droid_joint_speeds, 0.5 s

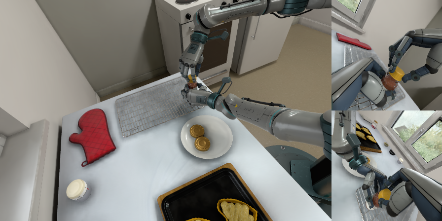R joints 87 7 97 45 -51 -72 -25, 665 77 906, 4 4 -100, 25 97 5, 25, tips 16 25 121, 26 60 122, 2 69 123, -13 61 120, -28 62 108. L joints 91 42 54 93 -49 42 24, 679 74 853, 48 -83 -28, -87 -48 -6, 33, tips 15 -19 122, 15 -67 122, 3 -67 123, -13 -68 119, -28 -62 108. Torso joints 744. Camera 502 616 1352, 35 -56 -75, -92 -37 -15

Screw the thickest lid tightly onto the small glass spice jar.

[0.29, 0.21, -0.55, 0.63, -0.66, 0.64, 1.37, 0.88, -0.002, 0.000, 0.001, 0.002, 0.004, 0.004, 0.000, 0.000, 0.000, 0.000, -0.005, -0.002, 0.000, 0.000, 0.000, 0.01, 0.01, 0.00, 0.01, 0.01, 0.00, 0.00, 0.81, -0.002, -0.001, 0.000, 0.000, 0.002, -0.001, 0.000, 0.000, 0.000, 0.000, 0.000, 0.000, 0.000, 0.000, 0.000, -0.003]
